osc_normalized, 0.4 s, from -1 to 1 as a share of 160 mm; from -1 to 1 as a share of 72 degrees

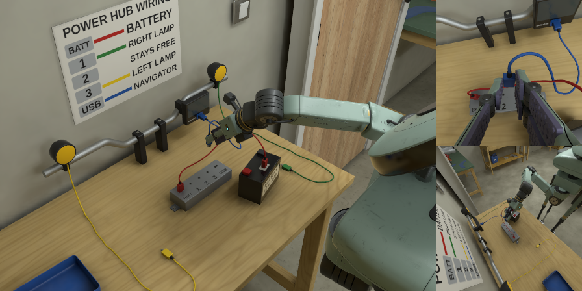R 727 -86 1039, 70 5 -72, -9 -98 -16, 17. Camera 19 647 1823, 54 -57 -62, -72 -69 0

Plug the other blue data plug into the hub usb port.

[-0.082, -0.123, -0.307, -0.119, -0.047, 0.053, 1.00]
